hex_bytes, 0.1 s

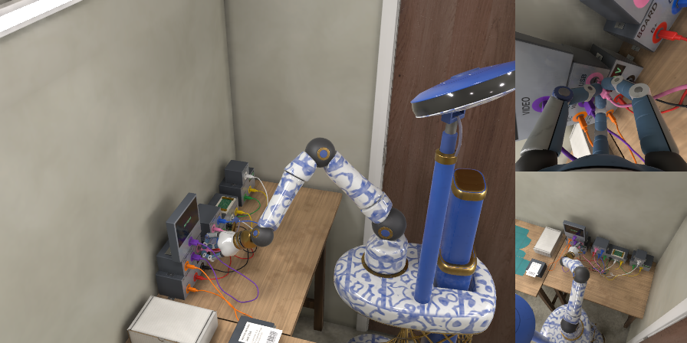R -234 1227 1430, -80 49 35, 41 87 -29, 7, tips 0 -7 143, 14 1 145, -12 6 146. Base. Camera 2189, -2 54 84, 100 4 0

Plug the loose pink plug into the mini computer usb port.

80A8097F0800800800FFF8008008008008008007F480E80A800800800
